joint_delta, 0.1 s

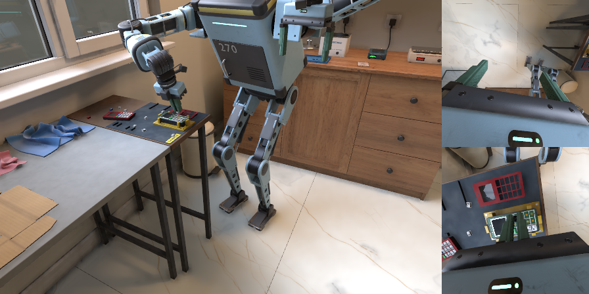R joints 111 20 -97 96 -81 90 63, 419 -63 826, -32 -7 -95, -22 97 0, 8. L joints 32 117 13 117 122 -92 30, 366 416 1093, 0 0 -100, 0 -100 0, 110. Torso joints 387. Base. Camera 1106 766 1288, -64 -57 -52, -65 76 -3

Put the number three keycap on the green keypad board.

R494498497496495495501499 L501499500500500500500500 B500500500
